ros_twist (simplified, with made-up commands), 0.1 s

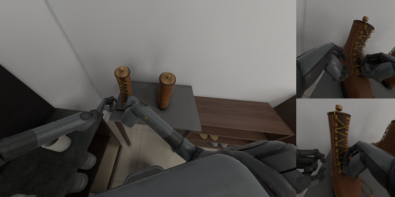R 556 7 102, 53 31 -79, 75 -61 26, 0, tips 17 38 108, 24 52 110, 6 45 65, -13 42 58. L 566 72 99, 12 -88 -45, -99 -6 -14, 4, tips 17 -32 108, 25 -60 109, 6 -44 75, -13 -40 67. Base. Camera 125 -20 629, 62 -17 -76, -27 -96 0

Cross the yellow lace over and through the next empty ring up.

right_twist: {linear: {x: 0.003, y: 0.010, z: 0.000}, angular: {x: 0.00, y: 0.00, z: 0.00}}
right_gripper: {position: 0.000}
right_thumb: {thumb_x: 0.000, thumb_y: 0.000, thumb_z: 0.000}
right_index: {index_x: 0.000, index_y: 0.000, index_z: 0.000}
right_middle: {middle_x: 0.000, middle_y: 0.000, middle_z: 0.000}
right_ring: {ring_x: 0.000, ring_y: 0.000, ring_z: 0.000}
left_twist: {linear: {x: 0.002, y: -0.004, z: 0.000}, angular: {x: -0.07, y: 0.16, z: 0.03}}
left_gripper: {position: 0.004}
left_thumb: {thumb_x: 0.000, thumb_y: 0.000, thumb_z: 0.000}
left_index: {index_x: 0.000, index_y: 0.000, index_z: 0.000}
left_middle: {middle_x: 0.000, middle_y: 0.000, middle_z: 0.000}
left_ring: {ring_x: 0.000, ring_y: 0.000, ring_z: 0.000}
cmd_vel: {linear: {x: 0.000, y: 0.000}, angular: {z: 0.00}}
